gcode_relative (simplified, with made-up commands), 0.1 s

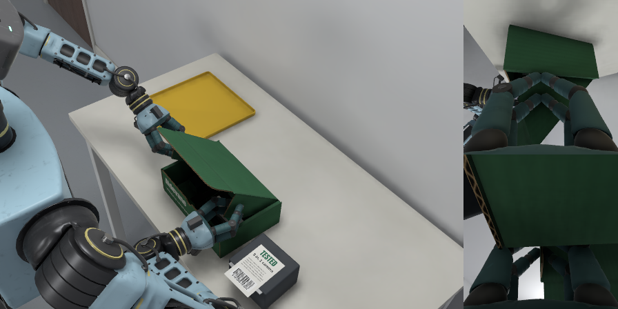R 449 -89 129, 100 -7 5, 6 99 8, 0, tips 19 -6 131, 19 7 131, -19 7 131, -19 -7 131. L 450 172 115, 20 -74 -64, 97 26 0, 0, tips 19 7 130, 19 -7 131, -19 -6 129, -19 8 130. Base. Camera 23 -629 1020, 42 56 -72, 80 -60 1

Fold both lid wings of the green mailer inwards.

T2 G91 G1 X0.3 Y9.4 Z9.0 A0.7 B0.1 C0.0 S59.3
T2 M100 (thumb) 0.0 18.6 0.2
T2 M100 (index) 0.0 -20.4 0.1
T2 M100 (middle) 0.0 -21.4 0.2
T2 M100 (ring) 0.0 21.4 0.1
